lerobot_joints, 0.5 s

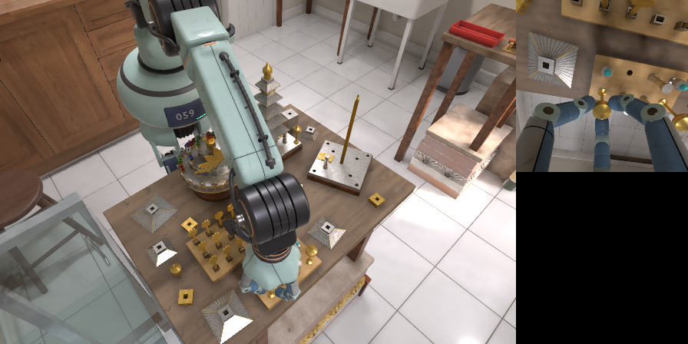R joints 7 62 44 1 66 -86, 666 -80 71, 0 -1 -100, 18 98 -1, 20, tips 0 -18 147, 15 9 147, -16 9 147. Torso joints 272. Base. Camera 856 -201 655, -57 31 -76, 51 86 -3
{"j1.pos": 6.5, "j2.pos": 62.2, "j3.pos": 43.8, "j4.pos": 0.6, "j5.pos": 65.8, "j6.pos": -86.4, "grip.pos": 14, "thumb_x.pos": 0.0, "thumb_y.pos": -18.1, "thumb_z.pos": 146.8, "index_x.pos": 15.3, "index_y.pos": 8.9, "index_z.pos": 147.2, "middle_x.pos": -15.8, "middle_y.pos": 9.1, "middle_z.pos": 147.1, "t1.pos": 272.3, "forward.pos": 0.0, "left.pos": 0.0, "turn_left.pos": 0.0}

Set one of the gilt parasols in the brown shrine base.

{"j1.pos": 6.5, "j2.pos": 60.1, "j3.pos": 45.0, "j4.pos": 0.6, "j5.pos": 66.6, "j6.pos": -86.3, "grip.pos": 2, "thumb_x.pos": 0.0, "thumb_y.pos": -9.9, "thumb_z.pos": 143.1, "index_x.pos": 4.8, "index_y.pos": 2.8, "index_z.pos": 141.2, "middle_x.pos": -5.2, "middle_y.pos": 3.0, "middle_z.pos": 141.1, "t1.pos": 272.3, "forward.pos": 0.0, "left.pos": 0.0, "turn_left.pos": 0.0}
